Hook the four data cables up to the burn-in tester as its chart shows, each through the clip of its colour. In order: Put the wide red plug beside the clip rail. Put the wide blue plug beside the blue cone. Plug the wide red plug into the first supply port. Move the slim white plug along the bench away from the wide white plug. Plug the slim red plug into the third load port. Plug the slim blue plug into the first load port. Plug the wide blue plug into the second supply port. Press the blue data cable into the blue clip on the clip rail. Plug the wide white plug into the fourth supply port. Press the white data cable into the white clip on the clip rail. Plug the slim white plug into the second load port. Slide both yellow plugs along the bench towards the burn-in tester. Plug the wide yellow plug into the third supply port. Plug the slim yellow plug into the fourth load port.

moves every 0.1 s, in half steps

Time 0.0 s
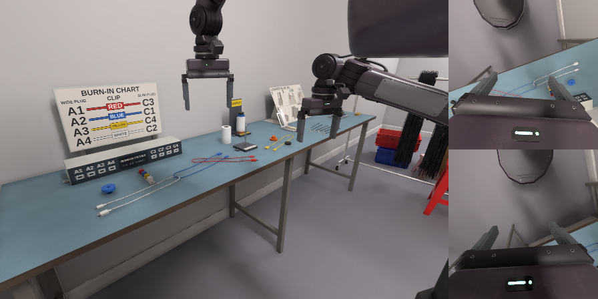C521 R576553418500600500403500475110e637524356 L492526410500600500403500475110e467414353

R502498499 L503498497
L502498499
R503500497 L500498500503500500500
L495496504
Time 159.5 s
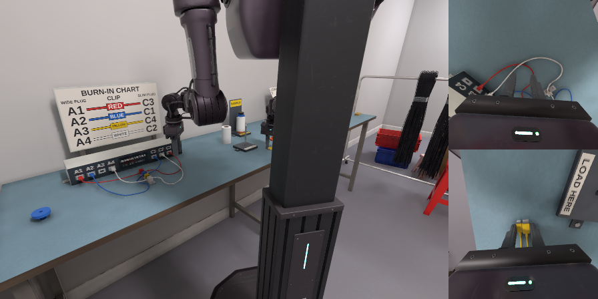C521 R566607534500600500419500559028e583516453 L451586472500600501492501400029e492523400

Re518502506
Re528502506
Re528500509
Re524498511
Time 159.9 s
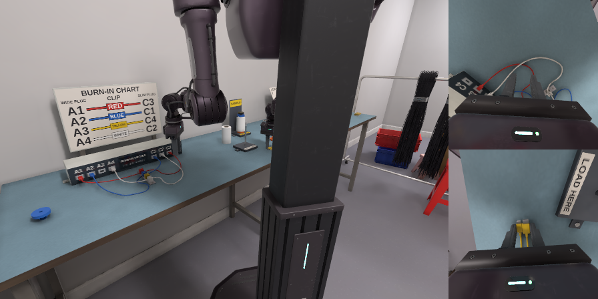C521 R566607535500600500419500559028e587517453 L451586472500600501492501400029e492523400

Re524498514
R497498493
R487494477e507506489
R474494462e504510473
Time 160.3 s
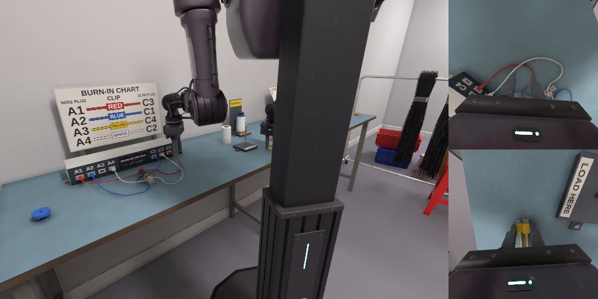C521 R565607533500600500420500559028e591518452 L452586472500600501492501400029e492523400

R467496449500502500500
R459498443
R458498441
R458498441
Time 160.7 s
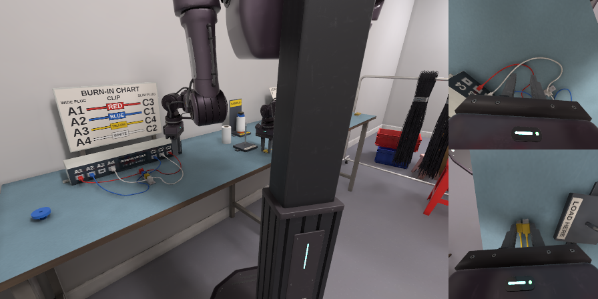C521 R558606523500600500420500560028e591521443 L451586472500600501492501400029e492523400

R458500441
R458500444
R458498444
R456498443500502500500
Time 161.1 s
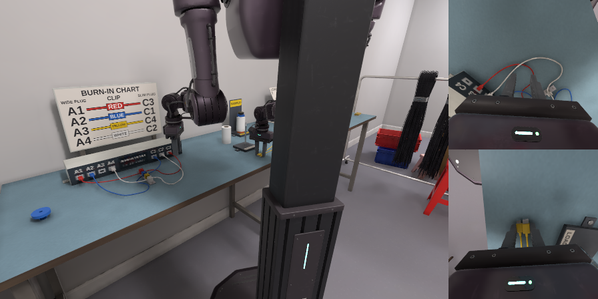C521 R547606509500600500420500560028e591522435 L451586472500600501492501400029e492523400

R453500445500504500500
R450500450500506500500
R448500454500508500500
R445498457500508500500
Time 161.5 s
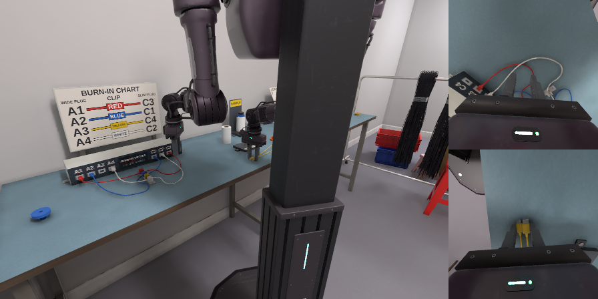C521 R536606498500600500423500564028e590523431 L451586472500600501492501400029e492523400

R443500458498510501500
R444500463498510501500
R451498468500508500500e485498507
R462498474501506502500
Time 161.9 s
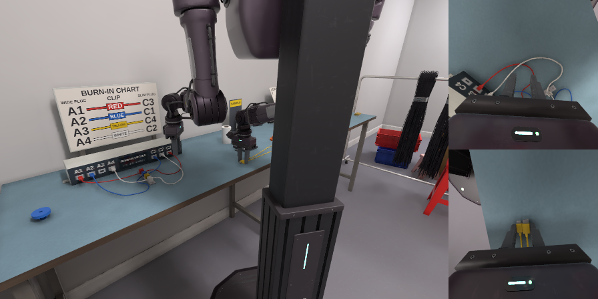C521 R523606490500600500427501569028e585522430 L451586472500600501492501400029e492523400

R474502480501504502500
R483502485
R492500493
hold
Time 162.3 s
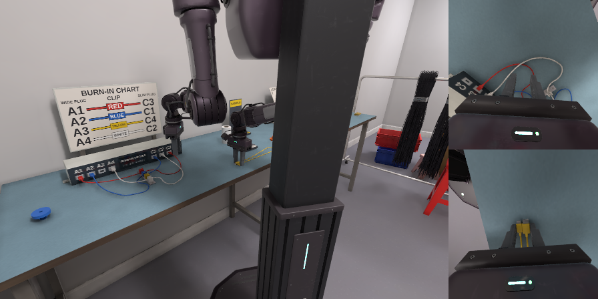C521 R519607487500600500429500570028e584522430 L451586472500600501492501400029e492523400

hold
R503500497500500500516
hold
hold
hold
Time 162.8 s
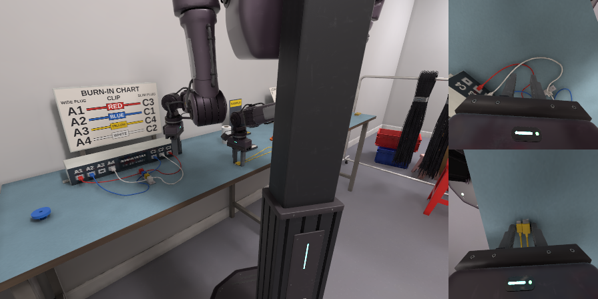C521 R519607487500600500429500570042e584522430 L451586472500600501492501400029e492523400

hold
hold
R503498500
R509488505
R520476512
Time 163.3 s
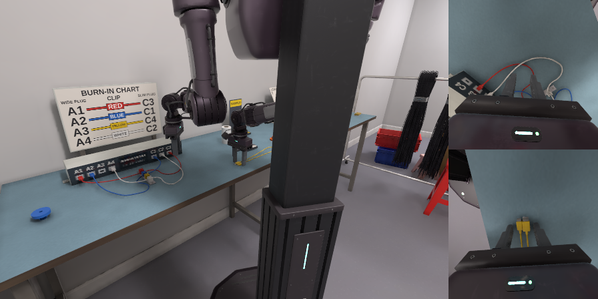C521 R520606488500600500429500570044e584522430 L451586472500600501492501400029e492523400

R540482521
R560492534
R567498539
R564500538
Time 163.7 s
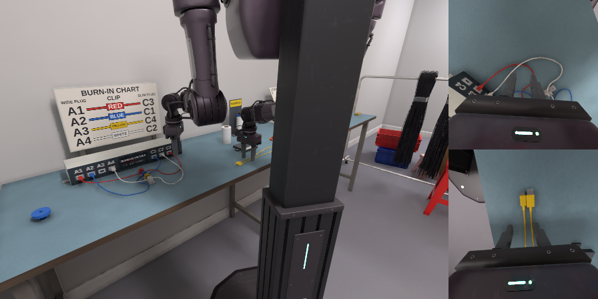C521 R531604494500600500429500570044e589523429 L451586472500600501492501400029e492523400

R558500533
R548500528
R538500521
R528498516
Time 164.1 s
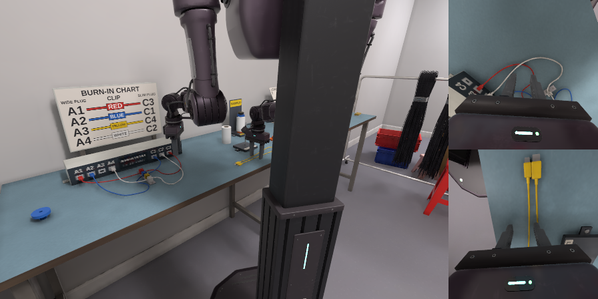C521 R541604501500600500429500570044e591523429 L451586472500600501492501400029e492523400

R518498509
hold
hold
hold
hold
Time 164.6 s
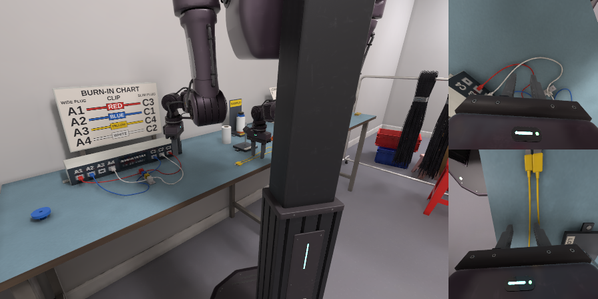C521 R543604502500600500429500570044e592523429 L451586472500600501492501400029e492523400

R500512497
R498522494
R487516490
R476504486
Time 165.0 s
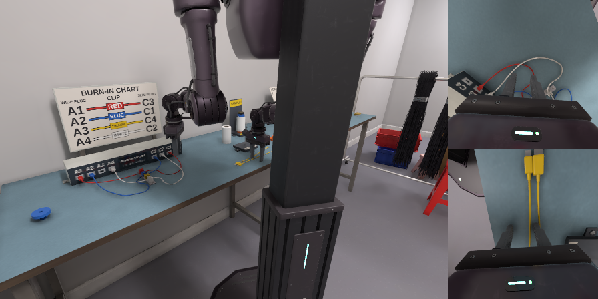C521 R542607501500600500429500570043e591523430 L451586472500600501492501400029e492523400

R469500481
R467500481
R468500482
R470500485
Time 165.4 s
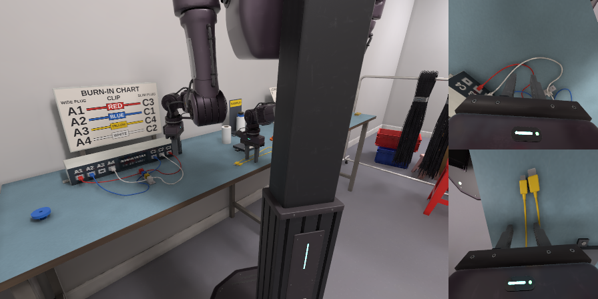C521 R535607497500600500429500570044e589523430 L451586472500600501492501400029e492523400

R469500484
R469500484
R472498484
R476496483
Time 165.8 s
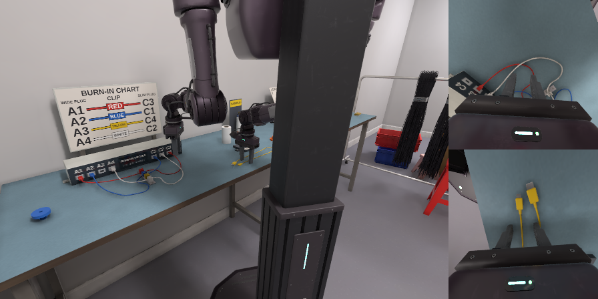C521 R528607494500600500429500570044e586523431 L451586472500600501492501400029e492523400

R488484489
R501472494
R507466497
R507468499
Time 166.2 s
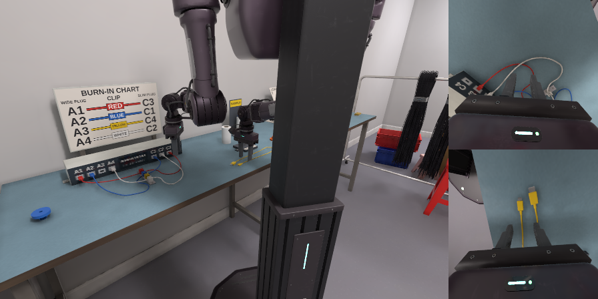C521 R527602493500600500429500570044e587523429 L451586472500600501492501400029e492523400

R504482499499500498500
hold
R502498499
hold
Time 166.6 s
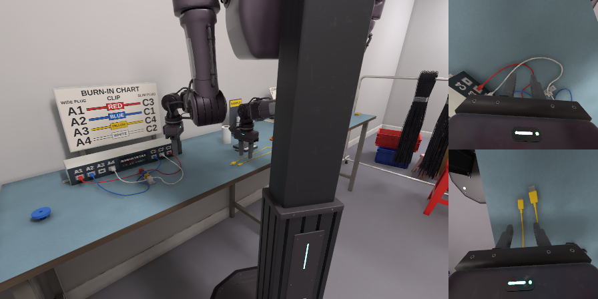C521 R528600493501600500429501570044e588523430 L451586472500600501492501400029e492523400

hold
hold
R511478501501498502500 L502498499500500500495
R526458507501496502500
R557460516500492500500
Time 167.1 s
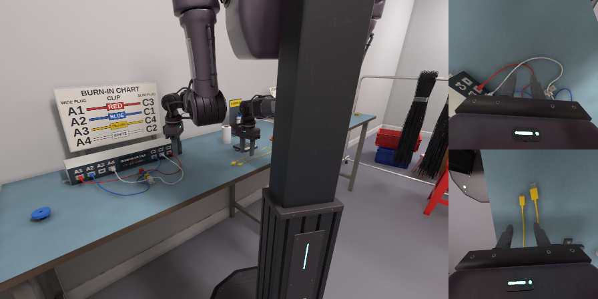C521 R529597494500600500428500569044e590523428 L451586472500600501492501400029e491523400

R577472523500490500500
R558486518500492500500 Le494500492
Le493500482
R502500499500500500500 Le498498478
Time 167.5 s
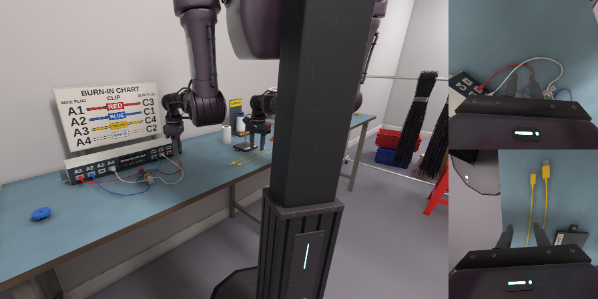C521 R541592498500600500424500565044e595524425 L452586472500600500492500400024e491523398

Le501496482
Le503496485
Le502498483
hold
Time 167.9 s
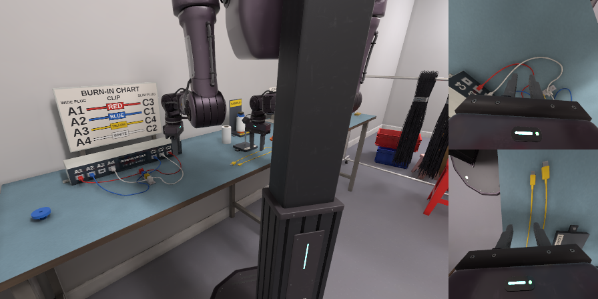C521 R541592497500600500424500565044e594524425 L451586472500600500492500400024e491523394

Le501498489
hold
Le502498493
R502498499
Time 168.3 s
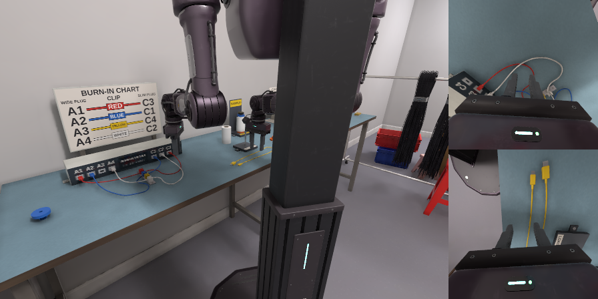C521 R541592497500600500424500565044e594524425 L451586472500600501492501400024e492523392

R512496503500498500500 L507500499500496500500
R548492515500494500500 L528502506500486500500
R585488526500488500500 L553506511500476500500e493498488
R606486530500486500500 L579508516498464501500
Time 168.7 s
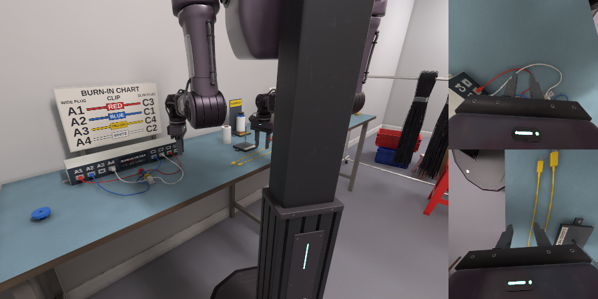C521 R551590501500600500421500562044e596524423 L457587473500600500502500400024e491522390

R608484526500484500500 L596510520498454501500
R604484521500482500500 L603512523500452500500
R606482520500482500500 L602512525502452499500
R606482517500482500500 L604512527502450499500
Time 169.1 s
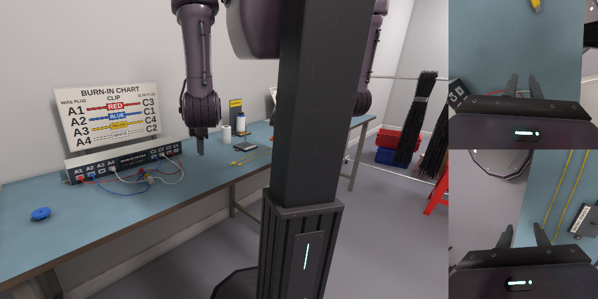C521 R574587506499600500414499551044e597523419 L479590478500600500537500407024e488523390

R605482513500480500500 L602512528500450500500
R600482512500482500500 L598512526500454500500
R594484512499484498500 L591512524500456500500
R581486512500486497500 L580510520500462500500
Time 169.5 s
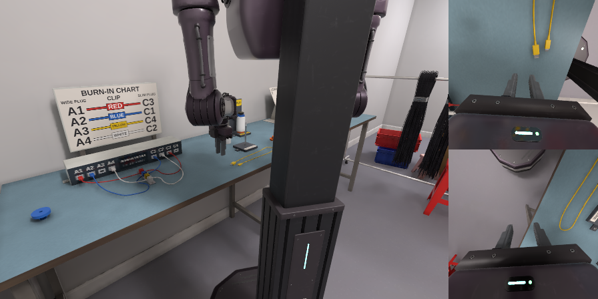C521 R594584509499600500408499539044e595523420 L498593484500600499565500424024e491523399

R569488509502488499500 L568506517502468499500
R553488506500490500500 L551504513502476499500
R538492503500492500500 L537504508500482500500
R518494501 L518502503500490500500
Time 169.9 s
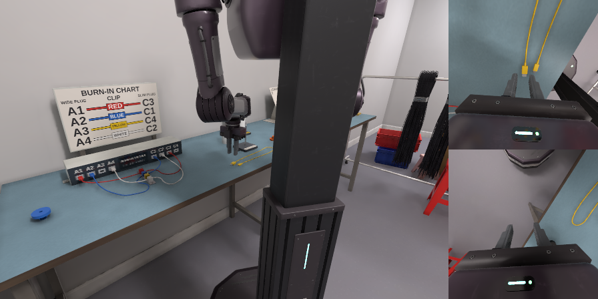C521 R609582512499600500405499530044e594524423 L513595488500600499581500442024e497523406

R504496499
hold
hold
hold
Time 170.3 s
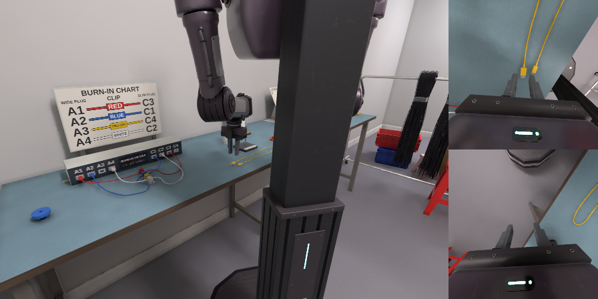C521 R610581512499600500405499530044e594524424 L513595488500600499582500443024e497523406

hold
hold
hold
R496498498
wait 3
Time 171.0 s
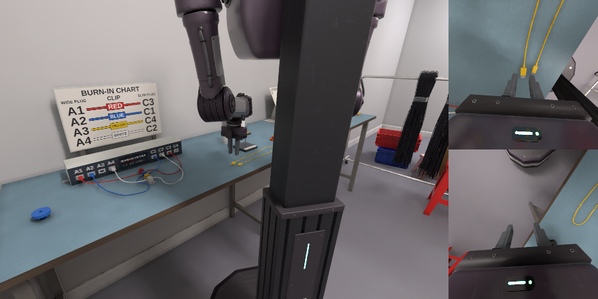C521 R610581512499600500405499530044e595524424 L513595488500600499582500443024e497523406

Le492500496
hold
Le488502497
L499510498
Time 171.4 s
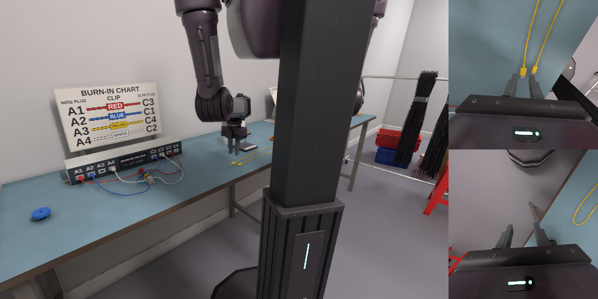C521 R610581512499600500405499530044e595523424 L513595488500600499582500443024e495523405

L499530498
L499542498502500499500
L497544497e512498503
L500538497e503500503
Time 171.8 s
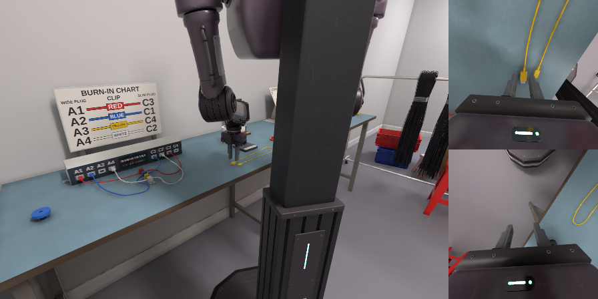C521 R610581512499600500405499530044e595523424 L513603488500600500582500443024e498522405

L497528497e501500504
L497516497e501500504
L499508498
hold
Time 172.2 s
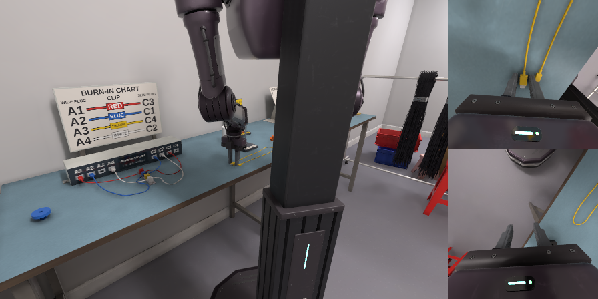C521 R609581512499600500405499530044e595524424 L513607488500600500582500443024e498522406

L499498498
hold
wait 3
L496500498
hold
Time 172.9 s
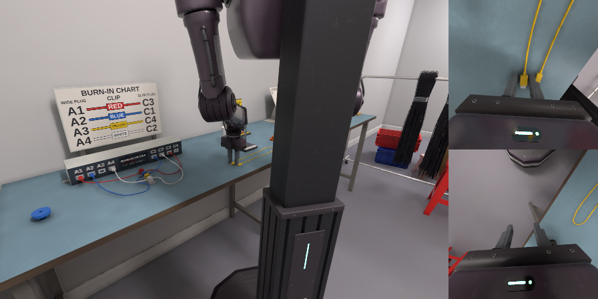C521 R610581512499600500405499530044e595524424 L513607488500600500582500442024e498522406

hold
L499498498500500500476
hold
hold
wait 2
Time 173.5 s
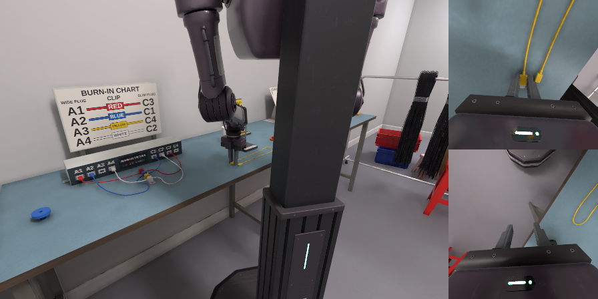C521 R610581512499600500405499530044e595524424 L513607488500600500582500442015e498522406

hold
L497496497
L491478492500506500500
L480460485500514500500
L458460470500520500500
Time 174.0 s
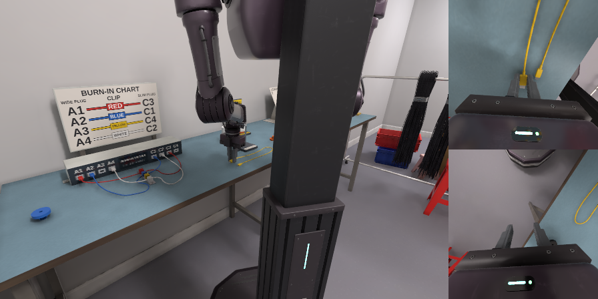C521 R610581512499600500405499530044e595524424 L511603487500600500579500438015e495523403

L435470455500524500500
L423480449500524500500
L420484449500524500500
L418486453500524500500
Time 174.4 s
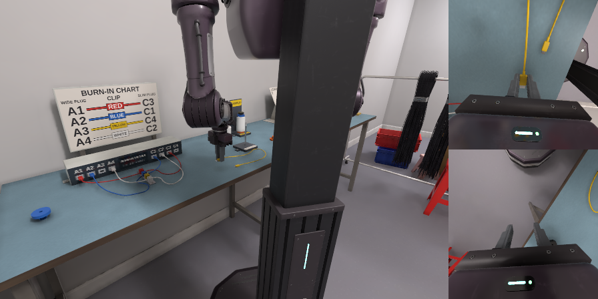C521 R609581512499600500405499530044e595524424 L495598477500600500566500425015e489522390

L417488457500522500500
L414490464498520501500
L414492469498516501500
L410494475500514500500
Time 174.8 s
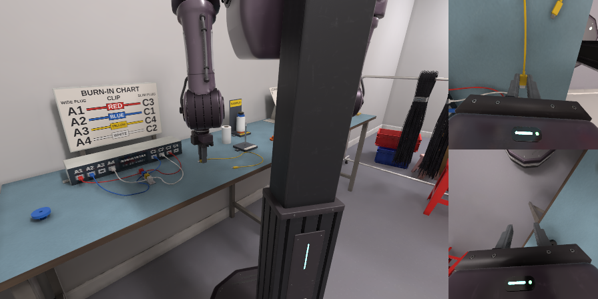C521 R609581512499600500405499530044e595524424 L477595469500600500554500416015e491521382

L407496477500512500500
L407496480500512500500
L408498481501512502500
L410500480501508502500
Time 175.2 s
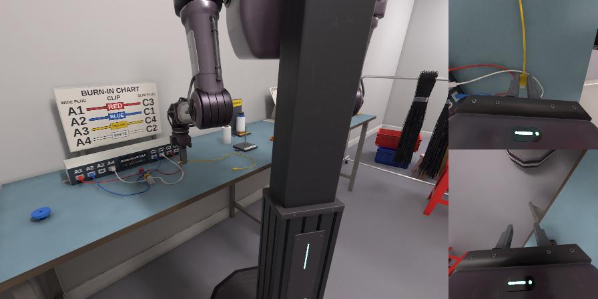C521 R609581512499600500405499530044e595524424 L456595465500600500545500411015e495521385

R500498497 L408500479
L410502475500496500500
L412506470500488500500
L412510468498480501500
